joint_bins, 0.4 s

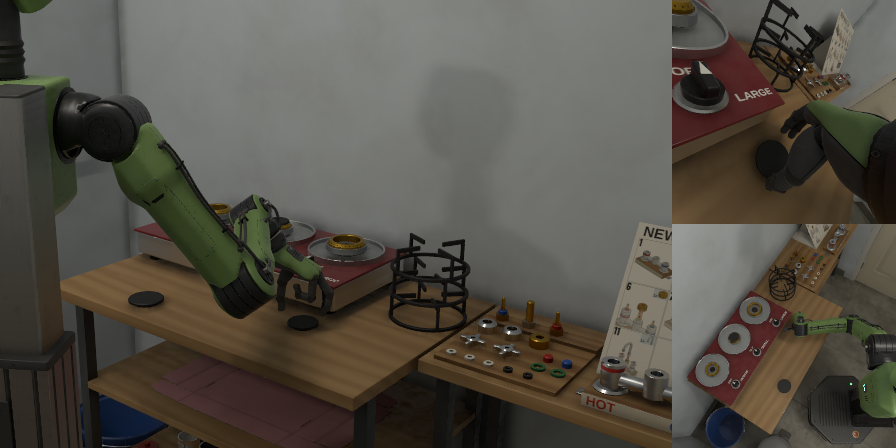R joints -2 37 109 -110 95, 373 -441 843, -1 -1 -100, -8 -100 1, 72, tips 15 3 125, 24 90 125, 7 90 125, -10 40 66. Torso joints 726. Base. Camera -1311 -657 1559, 95 8 -30, 10 -100 2

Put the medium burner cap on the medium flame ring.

117 128 124 156 116 191 128 128 128 128 128 128 128 128 128 128 128 128 128 128 128 128
